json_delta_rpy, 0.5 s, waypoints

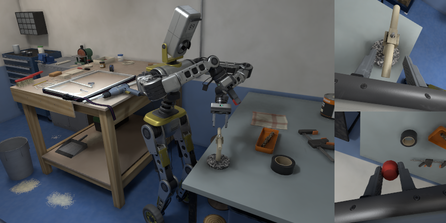R 504 -50 406, 57 24 -79, -71 62 -33, 31. L 375 23 203, 39 -56 -73, -81 -59 2, 54. Base. Camera 1055 -994 845, -67 62 -42, 69 73 -3

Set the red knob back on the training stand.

{"right": {"position": {"x": -45.8, "y": 9.1, "z": -83.1}, "rotation": {"roll": -7.4, "pitch": 18.0, "yaw": -1.2}, "grip": 0.00}, "left": {"position": {"x": -12.8, "y": 43.0, "z": -53.5}, "rotation": {"roll": -11.1, "pitch": -5.6, "yaw": -12.1}}, "base": {"forward": 0.0, "left": -0.1, "turn_left": 0.0}}
